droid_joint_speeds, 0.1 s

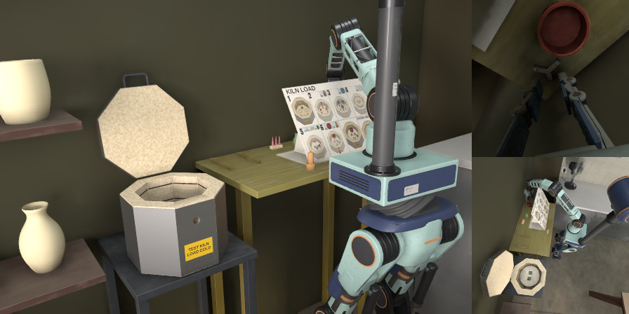R joints 13 52 -20 70 21 45 -9, 664 -285 956, 25 -13 -96, 45 89 0, 30. Torso joints 396. Base. Camera -823 891 1370, 87 -40 -28, -43 -90 -5

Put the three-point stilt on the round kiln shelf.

[-0.09, 0.09, -0.17, -0.02, 0.22, 0.00, -0.12, 1.00, 0.004, 0.000, 0.000, 0.00]
